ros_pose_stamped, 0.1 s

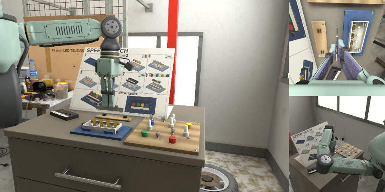R 650 71 69, -7 -1 -100, -98 -17 7, 3. Base. Camera 81 -338 246, 88 42 -22, 44 -90 1
pose: {position: {x: 0.6505, y: 0.0712, z: 0.0685}, orientation: {x: 0.766, y: -0.642, z: -0.025, w: 0.026}}
gripper: {position: 0.0032}
base: {forward: 0.0000, left: 0.0000, turn_left: 0.000}

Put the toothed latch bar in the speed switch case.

pose: {position: {x: 0.6026, y: 0.0573, z: 0.0679}, orientation: {x: 0.764, y: -0.641, z: -0.050, w: 0.057}}
gripper: {position: 0.0000}
base: {forward: -0.0001, left: 0.0000, turn_left: 0.000}
